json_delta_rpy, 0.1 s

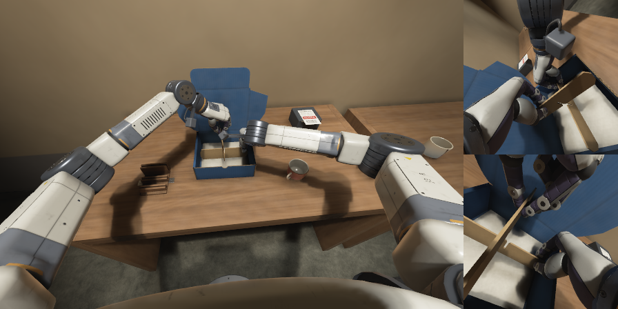R 612 -109 840, 5 3 -100, 100 -6 5, 0, tips 15 38 124, 23 51 125, 6 52 125, -10 43 56, -22 42 51. L 639 -19 926, 19 -5 -98, -6 100 -6, 0, tips 15 -37 124, 24 -51 125, 7 -52 125, -10 -42 56, -22 -42 51. Base. Camera 127 -9 1377, 65 -7 -76, -10 -99 0

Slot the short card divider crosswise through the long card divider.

{"left": {"position": {"x": 0.8, "y": -0.8, "z": -6.3}, "grip": 0.01}}
